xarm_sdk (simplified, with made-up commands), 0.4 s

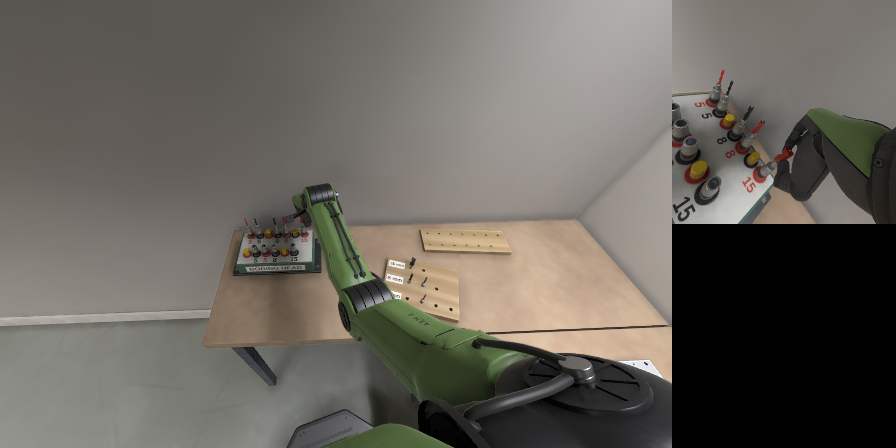R 696 -91 130, 7 -1 -100, 98 18 7, 2, tips 17 34 107, 19 57 108, 6 45 63, -10 43 56. Base. Head -17 49. Camera 125 -23 755, 63 -20 -75, -30 -96 0
arm.set_servo_cartesian([696.2, -91.5, 130.5, 176.1, 1.4, 100.0])
arm.set_gripper_position(20)
arm.move_thumb(17.3, 33.6, 106.6)
arm.move_index(18.9, 56.9, 108.1)
arm.move_middle(6.1, 44.9, 63.2)
arm.move_ring(-10.1, 42.7, 56.2)
base.move(0.0, 0.0, 0.0)
head.move(-17.2, 48.7)

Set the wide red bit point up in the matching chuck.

arm.set_servo_cartesian([696.4, -91.6, 123.9, 176.1, 1.4, 100.0])
arm.set_gripper_position(2)
arm.move_thumb(17.8, 38.5, 104.5)
arm.move_index(19.2, 52.7, 105.8)
arm.move_middle(6.1, 45.0, 63.3)
arm.move_ring(-10.1, 42.9, 56.8)
head.move(-17.0, 48.7)
